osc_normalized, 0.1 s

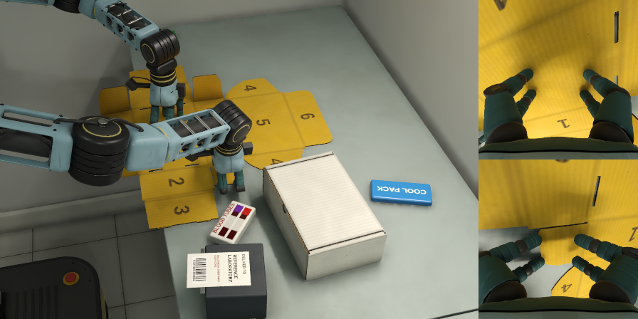R 577 -98 5, 1 31 -95, 2 95 31, 40, tips 19 -28 112, 19 28 112, -19 28 112, -19 -28 112. L 476 99 17, 0 0 -100, 37 93 0, 72, tips 18 44 131, 19 -44 131, -19 -45 131, -19 44 131. Base. Camera 386 -1104 1003, 16 72 -68, 97 -22 -1

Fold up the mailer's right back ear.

[0.003, -0.003, 0.030, 0.000, 0.000, 0.000, 0.29, 0.000, 0.000, 0.000, 0.000, 0.000, 0.000, 0.000, 0.000, 0.000, 0.000, 0.000, 0.000, 0.000, 0.000, 0.000, 0.000, 0.000, 0.000, -0.30, 0.000, 0.000, 0.000, 0.000, 0.000, 0.000, 0.000, 0.000, 0.000, 0.000, 0.000, 0.000, 0.000, 0.000, 0.000]
